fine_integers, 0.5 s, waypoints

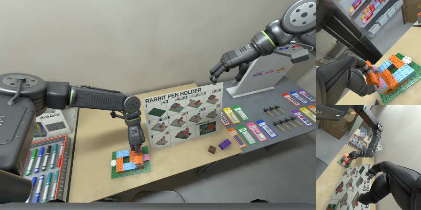R 449 -219 422, 0 0 -100, 6 100 0, 51, tips 13 8 105, 20 71 105, 6 71 105, -8 34 55, -18 33 50. L 347 101 136, 0 -1 -100, 98 19 0, 26, tips 12 -18 104, 20 -57 105, 5 -58 106, -9 -36 47, -18 -35 43. Base. Head 0 52. Camera 130 -1 700, 62 0 -79, 0 -100 0
44856,-21897,42170,-999,-31399,-58,5123,1279,752,10459,1962,7121,10512,552,7150,10526,-835,3355,5543,-1806,3259,4992,34686,10109,13641,19930,24164,-79,2642,1199,-1839,10446,2019,-5718,10548,531,-5763,10563,-862,-3613,4700,-1830,-3536,4305,0,0,0,-1,9003

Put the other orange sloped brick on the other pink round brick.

44858,-21880,42174,-999,-31406,-54,5150,1301,767,10456,2036,7175,10541,554,7133,10523,-836,3357,5556,-1753,3278,4909,34599,10063,12073,19856,24175,-82,1132,1434,-3962,9840,1876,-4627,10266,462,-4671,10172,-903,-3555,4724,-1799,-3541,4321,5,-2,0,28,9031
